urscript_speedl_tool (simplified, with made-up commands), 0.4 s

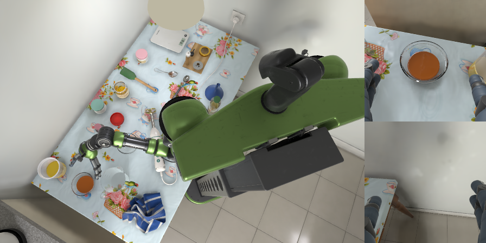R 639 1058 705, 25 63 74, 95 0 -31, 126, tips 0 -75 146, 12 74 147, -12 74 147. L -446 1148 111, -29 64 -71, -93 0 37, 126, tips 0 75 145, 12 -74 147, -12 -74 147. Base. Camera 1264, 3 95 30, 100 -3 0

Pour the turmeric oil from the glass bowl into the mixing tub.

right: speedl(in_tool([0.000, 0.000, 0.000, 0.00, 0.00, 0.00]), a=5)
right: rq_move(0)
right: set_thumb([0.000, 0.000, 0.000])
right: set_index([0.000, 0.000, 0.000])
right: set_middle([0.000, 0.000, 0.000])
left: speedl(in_tool([-0.018, 0.001, 0.045, 0.00, 0.00, 0.00]), a=5)
left: rq_move(0)
left: set_thumb([0.000, 0.000, 0.000])
left: set_index([0.000, 0.000, 0.000])
left: set_middle([0.000, 0.000, 0.000])
set_base([0.000, 0.000, 0.000])
